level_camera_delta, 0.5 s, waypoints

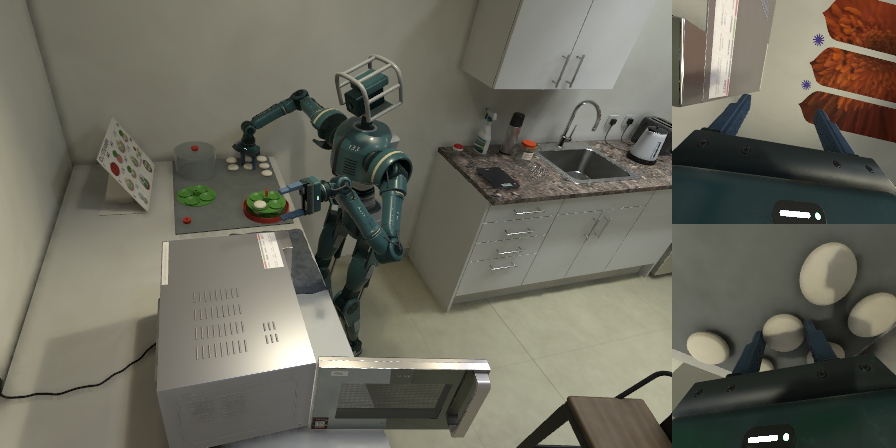R -330 1131 1994, 0 100 0, -90 0 43, 55. L -76 748 1101, -83 9 -55, -9 -100 -3, 88. Base. Camera 2056, 7 59 81, 99 -11 0

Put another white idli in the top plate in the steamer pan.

R511431477500501500496 B500500500
